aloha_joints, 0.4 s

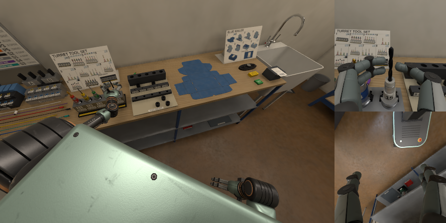R joints -36 10 135 8 -98 -83, 226 -258 47, 1 0 -100, 1 100 0, 126, tips 0 -75 146, 12 74 147, -12 74 147. L joints -20 45 93 -63 -46 -156, 493 627 195, 76 65 -1, 65 -76 -2, 18, tips 0 18 129, 12 -17 130, -12 -17 131. Torso joints 869. Base. Head 24 57. Camera 115 30 738, 50 23 -84, 41 -91 0
[-0.354, 0.790, 1.630, -1.099, -0.798, -2.731, 0.14, 0.000, 0.018, 0.129, 0.012, -0.017, 0.130, -0.012, -0.017, 0.131, -0.628, 0.175, 2.353, 0.143, -1.706, -1.441, 1.00, 0.000, -0.075, 0.146, 0.012, 0.074, 0.147, -0.012, 0.074, 0.147, 0.869, 0.000, 0.000, 0.000, 0.425, 0.989]

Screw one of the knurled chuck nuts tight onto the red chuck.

[-0.363, 0.807, 1.648, -1.075, -0.811, -2.742, 0.14, 0.000, 0.018, 0.129, 0.012, -0.016, 0.130, -0.012, -0.017, 0.131, -0.628, 0.176, 2.353, 0.143, -1.706, -1.441, 1.00, 0.000, -0.075, 0.146, 0.012, 0.074, 0.147, -0.012, 0.074, 0.147, 0.869, 0.000, 0.000, 0.000, 0.423, 0.989]
